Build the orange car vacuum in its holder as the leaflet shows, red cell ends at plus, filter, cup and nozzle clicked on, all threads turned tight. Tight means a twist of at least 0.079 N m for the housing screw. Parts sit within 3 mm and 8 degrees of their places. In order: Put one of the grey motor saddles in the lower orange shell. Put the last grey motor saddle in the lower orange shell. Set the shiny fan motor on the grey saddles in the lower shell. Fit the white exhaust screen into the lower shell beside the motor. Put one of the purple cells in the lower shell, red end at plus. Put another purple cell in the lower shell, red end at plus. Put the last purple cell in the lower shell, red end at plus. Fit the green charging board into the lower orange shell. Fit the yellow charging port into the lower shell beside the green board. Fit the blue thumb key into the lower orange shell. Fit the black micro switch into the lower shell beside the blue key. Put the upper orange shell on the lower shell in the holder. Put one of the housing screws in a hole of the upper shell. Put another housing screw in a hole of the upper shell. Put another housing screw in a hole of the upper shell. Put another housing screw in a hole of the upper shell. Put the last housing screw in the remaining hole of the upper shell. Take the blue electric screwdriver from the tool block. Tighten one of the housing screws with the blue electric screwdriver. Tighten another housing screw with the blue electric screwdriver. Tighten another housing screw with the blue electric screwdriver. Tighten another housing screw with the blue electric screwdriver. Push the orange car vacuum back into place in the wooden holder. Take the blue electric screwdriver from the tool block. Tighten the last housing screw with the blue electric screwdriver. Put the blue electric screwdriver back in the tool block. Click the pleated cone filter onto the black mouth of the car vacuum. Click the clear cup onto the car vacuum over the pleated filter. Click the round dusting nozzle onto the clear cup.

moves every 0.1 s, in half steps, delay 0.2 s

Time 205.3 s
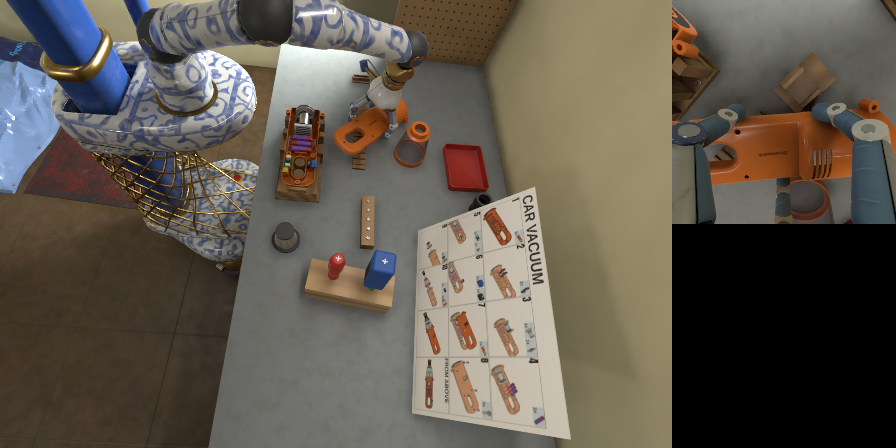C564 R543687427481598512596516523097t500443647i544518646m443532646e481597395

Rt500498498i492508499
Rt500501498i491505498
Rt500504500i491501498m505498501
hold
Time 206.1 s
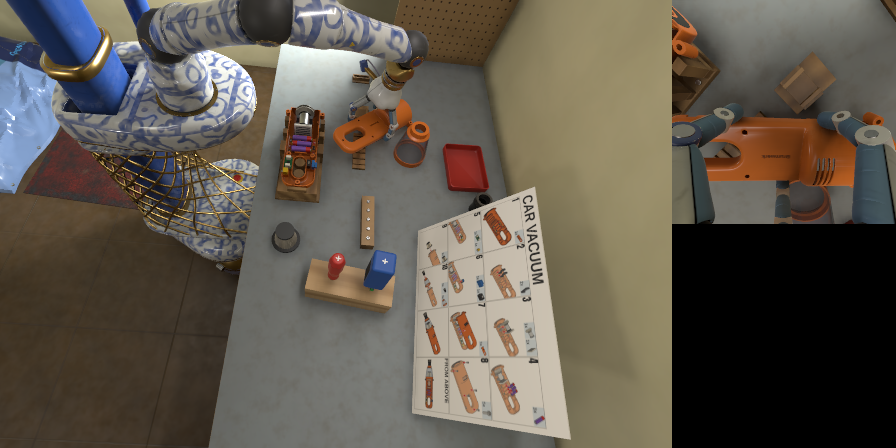C564 R543687427481598512596516523103t500442646i539529646m437534646e481597395

R494470499500498500500
R477460489500490498500
R458460481502482496500
R443468474503476494500
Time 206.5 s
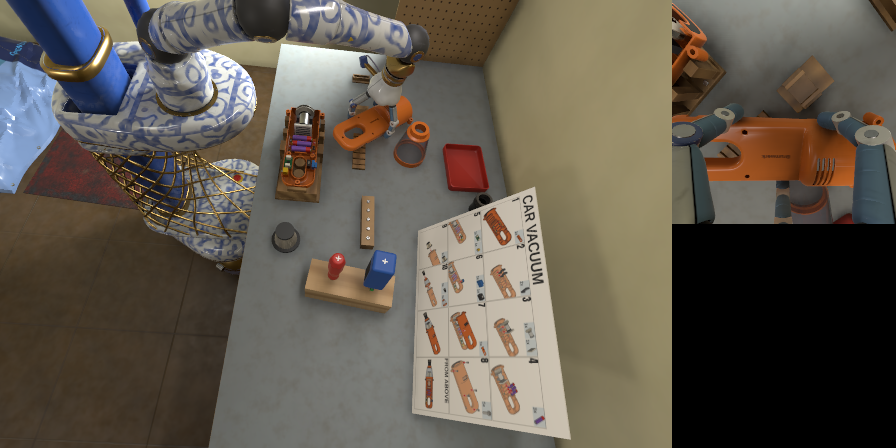C564 R542683426482598511596515525103t500442646i539529646m437534645e480595396

R439478473503474494500e442464466
R439484473504472496500
R438486471504472496500
R438486471502472496500
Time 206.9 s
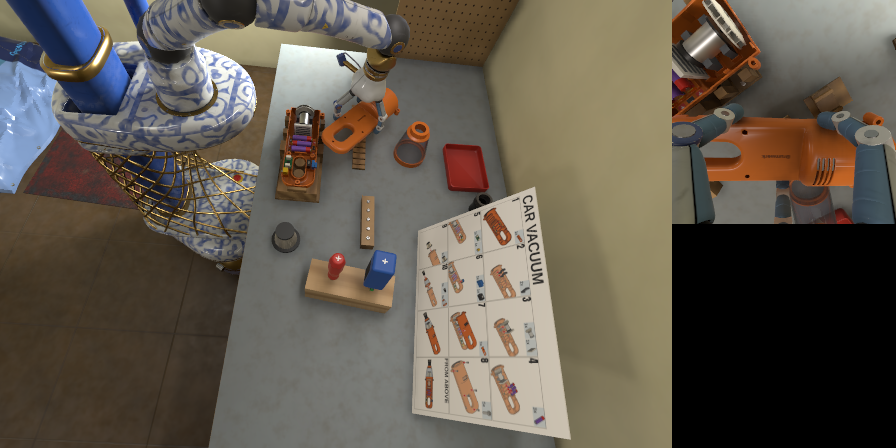C564 R530677421485598510590509542103t500442646i539529646m437534645e469586390

R436486471502472496500
R438488471503474494500
R438488471504474496500e434478483
R437486473502472496500e434480485
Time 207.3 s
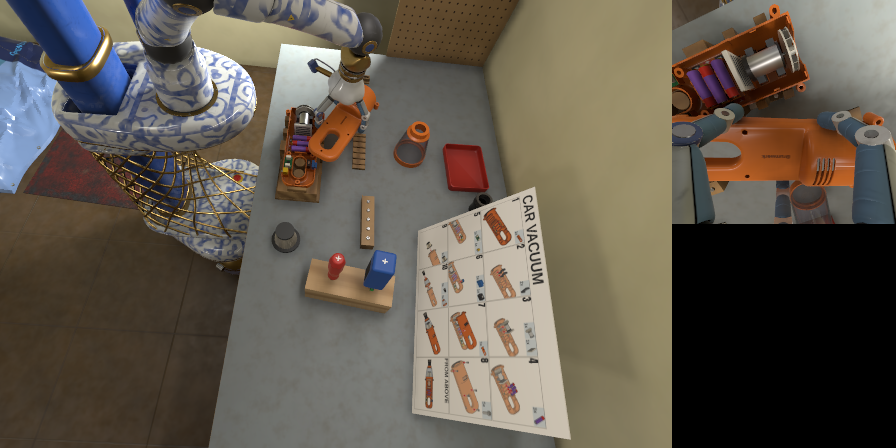C564 R516674414488599509579504561103t500442646i539529646m437534645e455578386

R439486473502472496500e432480490
R439486473502474496500e433482493
R438488471502474496500e429484496
R439492473502472496500e431490494
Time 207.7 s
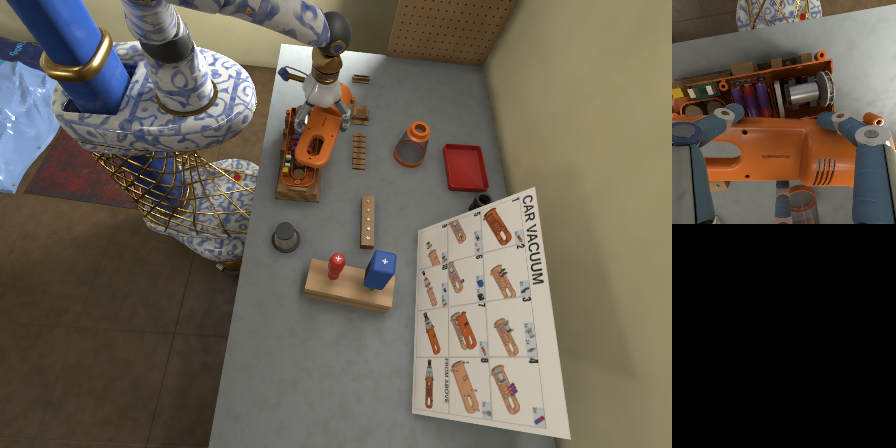C564 R503671408491599508565499576103t500442646i539528646m437534645e440573383

R443498474500474496500e437496493
R462510482500484498500e463502492
R483520492500492500500
R496516496
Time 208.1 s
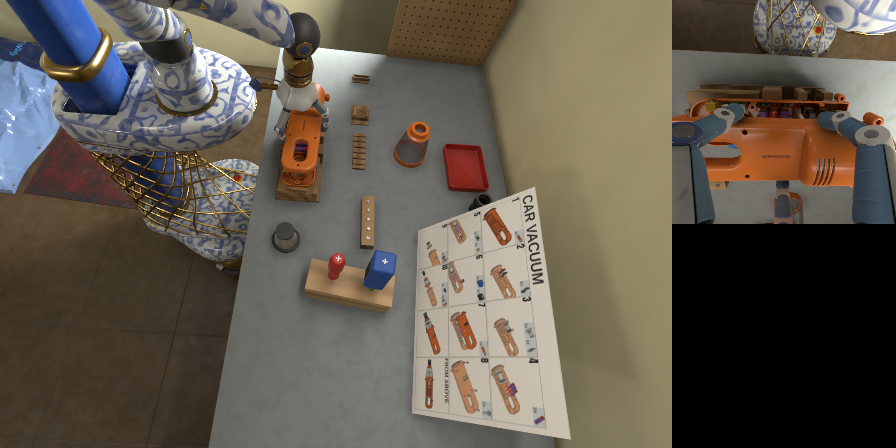C564 R490670402494600507549497587103t500442646i539528646m437534645e424570382

R498508500
hold
hold
hold
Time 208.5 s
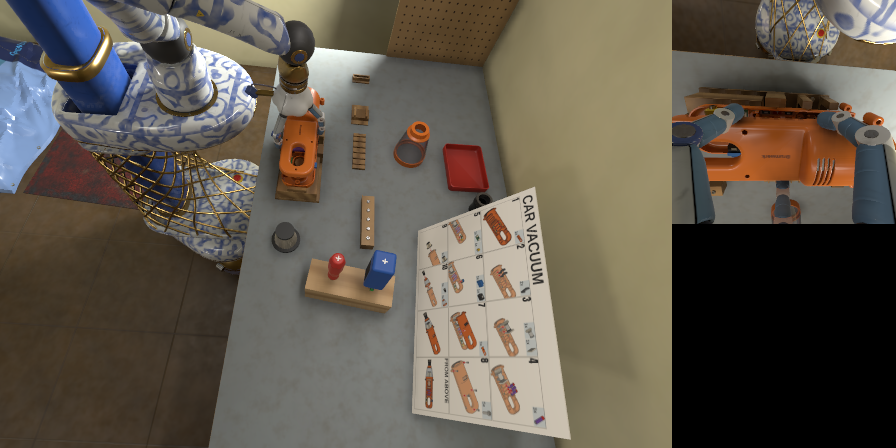C564 R489673401494600507547497588103t500442646i539528646m437534645e423571380

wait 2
R500506500502502496500
R500512502501502492500
R498514502499502490500
R498514502499500490500
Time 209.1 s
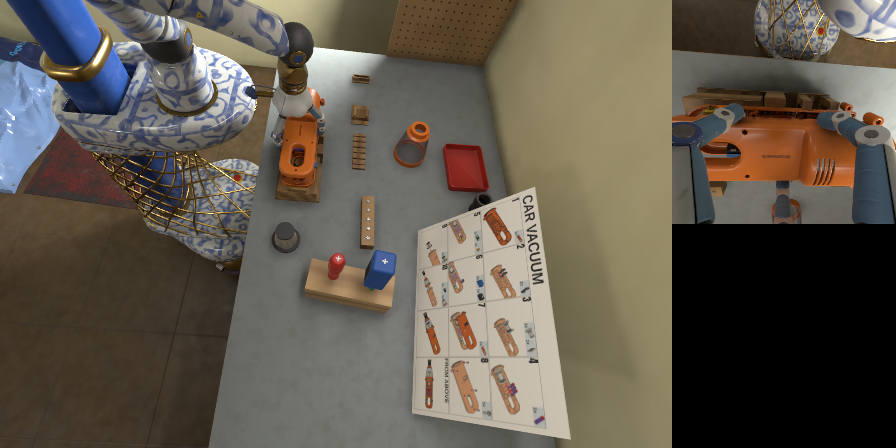C564 R489674401496600508548495587103t500442646i539528646m437534645e423571380

R500516502499500492500
R500518500
R500514500
R500510500
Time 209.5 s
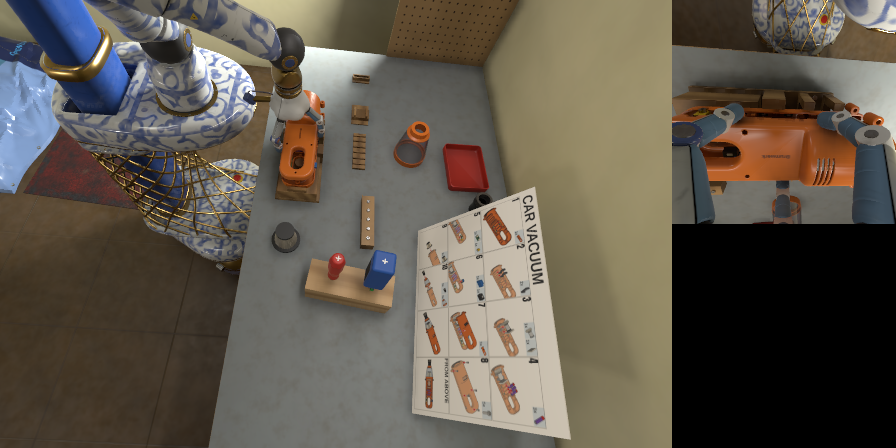C564 R489677402502600507548493587103t500442646i539528646m437534645e421571381

R500508500
hold
R502500500
R504500500500500502500
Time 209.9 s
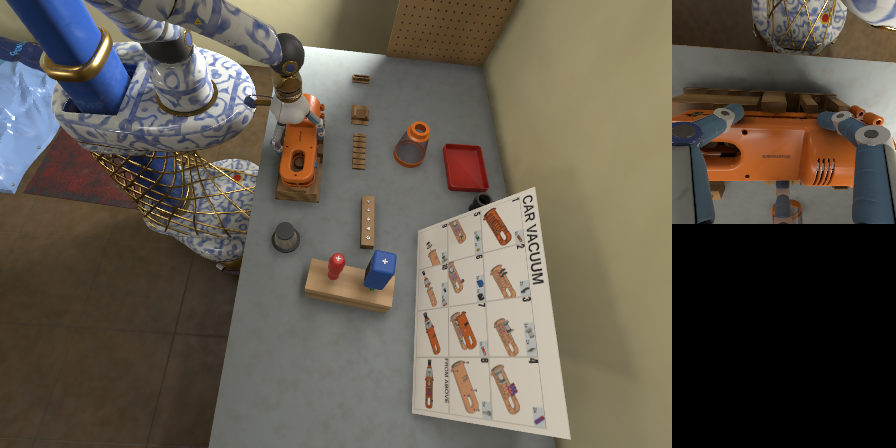C564 R489680402502600507548493587103t500442646i539528646m437534645e423571380

R504500500501500506500
R504502500501500510500
R504502500501500510500
R502502500501500510500
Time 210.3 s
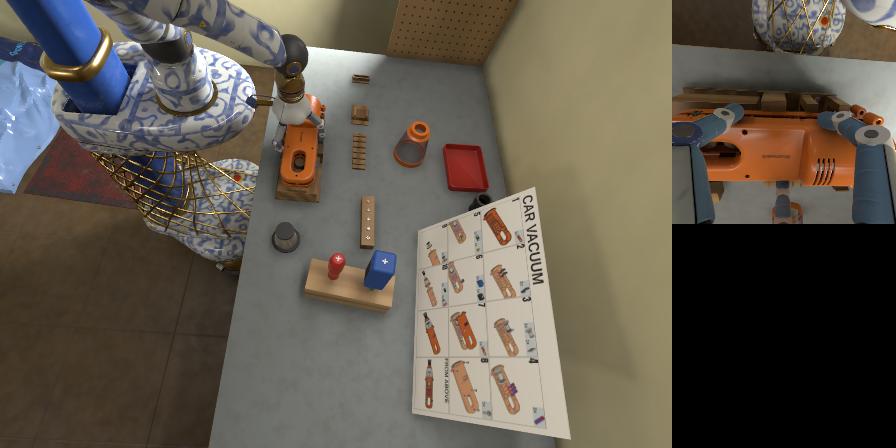C564 R490680402499600507549494587103t500442646i539528646m437534645e424572379

hold
hold
hold
R500500500
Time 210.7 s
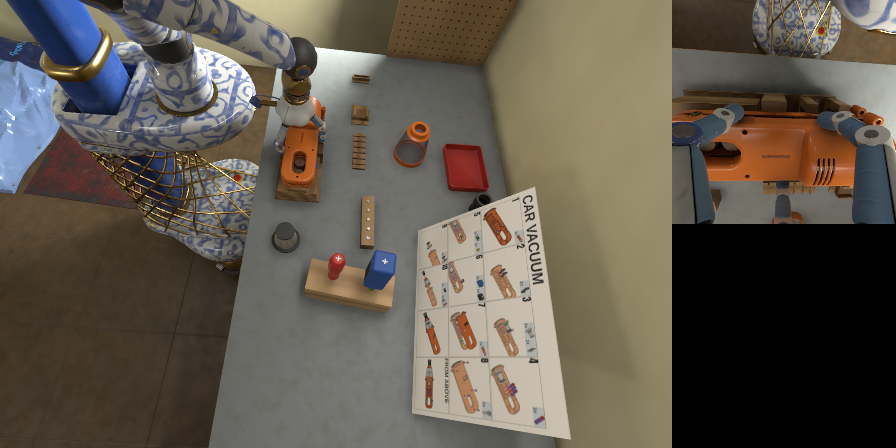C564 R490681402493599508549496587103t500442646i539528646m437534645e428574378

R500502498502498502500
R500502500
R500502504
hold
hold
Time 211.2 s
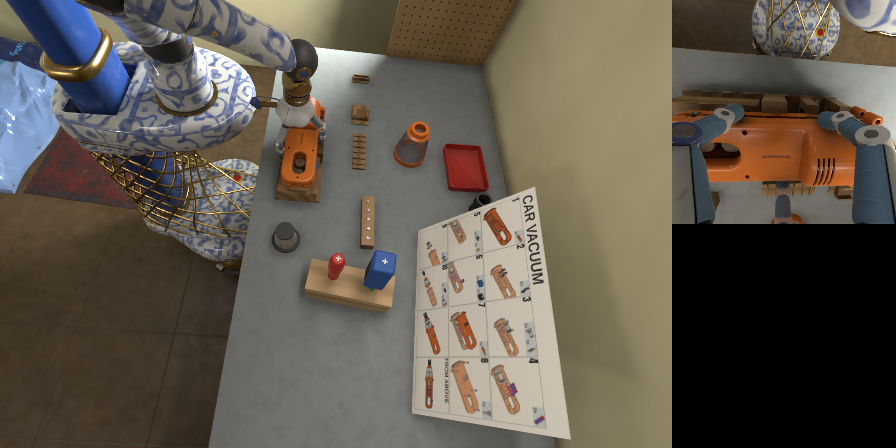C564 R490681402492599509548496588103t500442646i539528646m437534645e429574377

R499500494
R499500490
R499502492
hold
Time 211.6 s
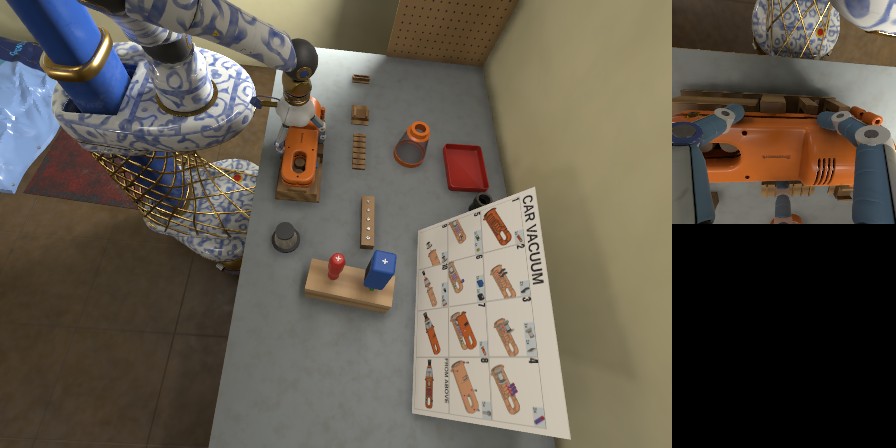C564 R490681402492599509548496588102t500442646i539528646m437534645e429574377

R504500502t500499501i503493501m506498501
R505500506t500499502i503490501m505498501
R503502508498500500500t500500503i502489502m504499501
R499502506t500502502i501494501
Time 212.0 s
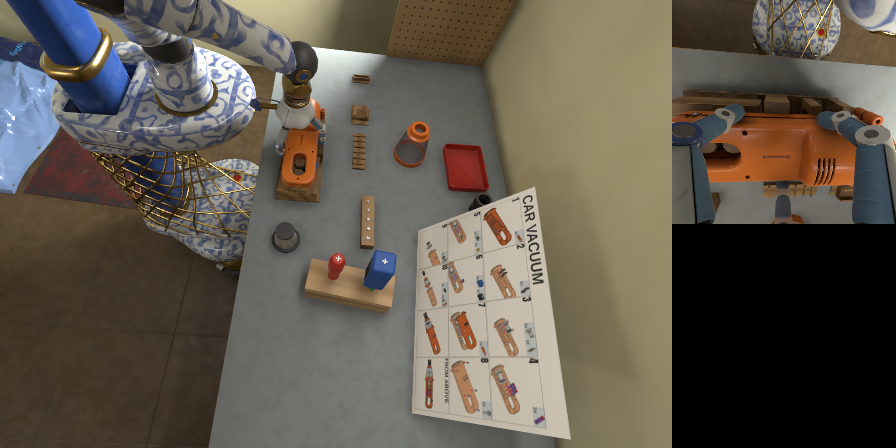C564 R490682401492599509548496588102t500442646i540527646m437535646e429575377

R496502504t500505501i499502500m502500501
R494502501t500506499i498505499
R496502496498500500500
R497502494
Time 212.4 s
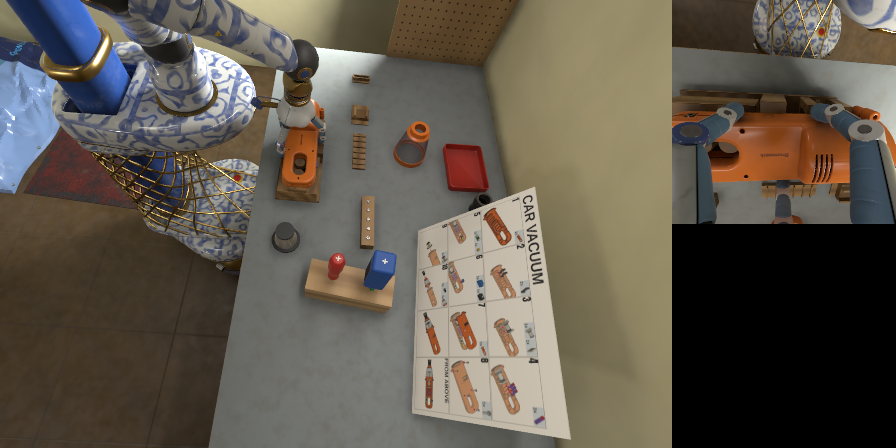C564 R490682402492599508548497588101t500442648i542518648m438535646e430574378

R502502496t500494498i500502500
R504500500t500491497m503499501
R502500502t500488497m502499501
Rt500494499
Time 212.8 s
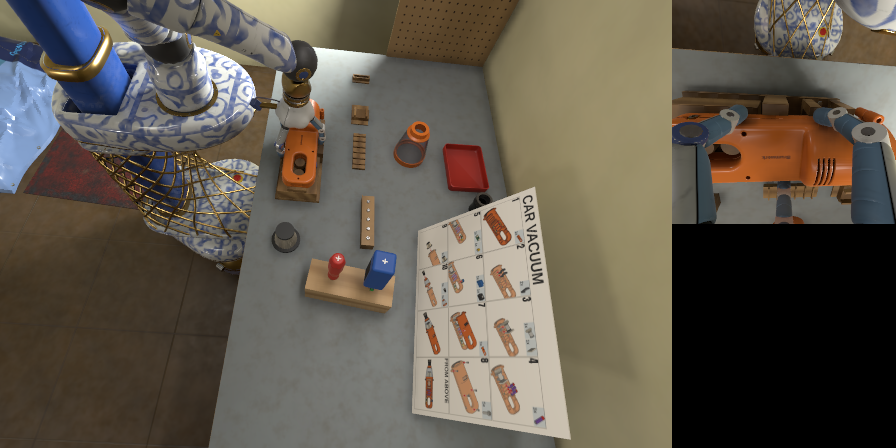C564 R490682401492599507548497587100t500445647i540523647m437536646e430574378

Rt500502501
R500502500t500506502
Rt500506502
Rt500504501
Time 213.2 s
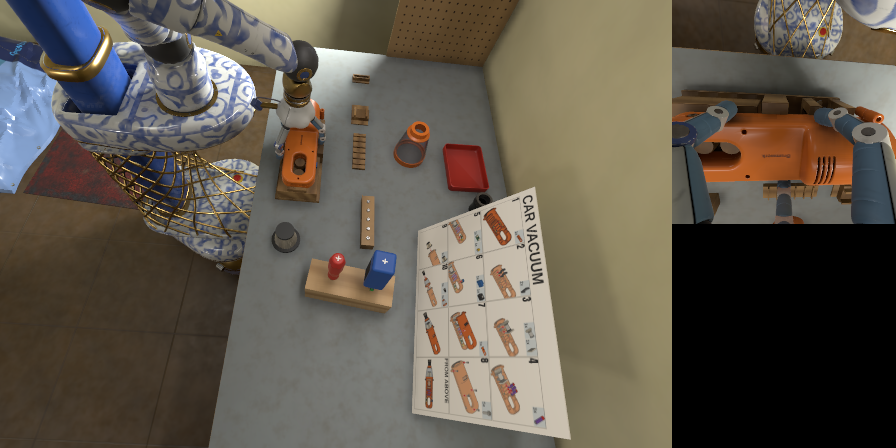C564 R490682401492599507548498588106t500435645i540523647m438536646e430574378

hold
Rt500502500m502500501
Rm501500500
Rt500501500
Rt500499500m499500500
Rt500498500i501501500
Rt500497500i502501500m498501500
Rt500496500i503502500m497501500
Rt500493500i507504500m494503500
Rt500488500i516509500m491505500
